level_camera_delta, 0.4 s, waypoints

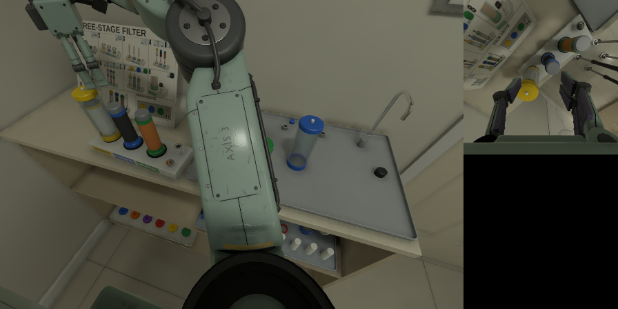R -327 228 455, 0 100 1, 46 1 -89, 72. Base. Head 18 49. Camera 1326, 0 75 66, 100 0 0

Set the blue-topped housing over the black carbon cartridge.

R654507476499456500502 B500500500 E500500
